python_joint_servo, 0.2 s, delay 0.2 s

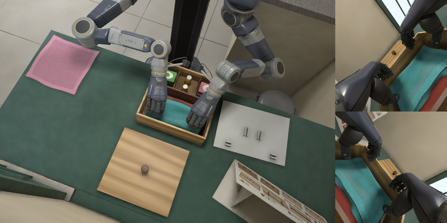R joints 17 80 -87 107 33 -82 70, 487 33 107, 22 -1 -98, 92 33 20, 51, tips 15 14 124, 21 80 125, 4 80 125, -12 80 122, -27 82 109. L joints 64 56 -75 120 43 -74 20, 488 190 105, 21 0 -98, -92 35 -19, 51, tips 15 -14 124, 21 -80 125, 4 -80 125, -13 -80 122, -27 -83 109. Torso joints 501. Base. Camera 896 139 1130, -36 -6 -93, -32 94 7
right.servo_j([0.301, 1.388, -1.527, 1.871, 0.583, -1.429, 1.214])
right.gripper.move(0.051)
right.move_thumb(0.015, 0.014, 0.124)
right.move_index(0.021, 0.080, 0.125)
right.move_middle(0.004, 0.080, 0.125)
right.move_ring(-0.012, 0.080, 0.122)
right.move_little(-0.027, 0.082, 0.109)
left.servo_j([1.116, 0.980, -1.301, 2.087, 0.756, -1.293, 0.354])
left.gripper.move(0.051)
left.move_thumb(0.015, -0.014, 0.124)
left.move_index(0.021, -0.080, 0.125)
left.move_middle(0.004, -0.080, 0.125)
left.move_ring(-0.013, -0.080, 0.122)
left.move_little(-0.027, -0.083, 0.109)
torso.move(0.501)
base.move(0.000, 0.000, 0.000)

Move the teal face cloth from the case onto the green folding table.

right.servo_j([0.301, 1.486, -1.351, 1.773, 0.877, -1.484, 1.062])
right.gripper.move(0.052)
right.move_thumb(0.015, 0.013, 0.124)
left.servo_j([0.940, 1.190, -1.116, 1.964, 0.998, -1.481, 0.420])
left.gripper.move(0.052)
left.move_little(-0.027, -0.082, 0.109)
